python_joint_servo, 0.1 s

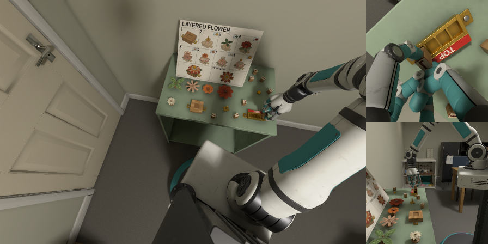R joints 3 31 114 9 42 -30, 510 5 53, -12 11 -99, 94 34 -7, 15, tips 0 -25 146, -20 7 93, 6 9 147, -7 9 147, 13 4 122. Torso joints 662. Base. Camera -10 216 781, 31 19 -93, 52 -85 0
arm.servo_j([0.051, 0.541, 1.992, 0.160, 0.739, -0.520])
arm.gripper.move(0.015)
arm.move_thumb(0.000, -0.025, 0.146)
arm.move_index(-0.020, 0.007, 0.093)
arm.move_middle(0.006, 0.009, 0.147)
arm.move_ring(-0.007, 0.009, 0.147)
arm.move_little(0.013, 0.004, 0.122)
torso.move(0.662)
base.move(0.000, 0.000, 0.000)

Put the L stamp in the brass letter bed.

arm.servo_j([0.051, 0.549, 1.992, 0.162, 0.729, -0.522])
arm.gripper.move(0.001)
arm.move_thumb(0.000, -0.015, 0.142)
arm.move_index(-0.020, 0.007, 0.094)
arm.move_middle(0.002, 0.003, 0.143)
arm.move_ring(-0.002, 0.003, 0.143)
arm.move_little(0.014, 0.005, 0.120)
